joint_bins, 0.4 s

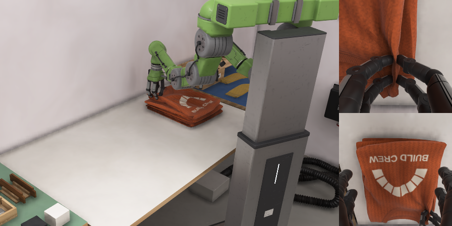R joints -23 -19 80 59 108 162 16, 454 -41 994, 5 2 -100, -41 91 0, 126, tips 18 -74 146, 18 74 147, -18 74 146, -18 -74 147. L joints -4 26 24 54 132 130 71, 610 165 882, 0 1 -100, -41 91 1, 0, tips 19 7 147, 18 -10 147, -18 -10 148, -18 7 148. Torso joints 746. Base. Camera -1181 1076 1776, 78 -44 -44, -46 -88 6

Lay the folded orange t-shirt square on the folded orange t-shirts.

128 128 128 128 128 128 128 255 128 128 128 128 128 128 128 128 128 128 128 128 129 126 125 131 134 122 131 0 128 128 128 128 128 128 128 128 128 128 128 128 128 128 128 128
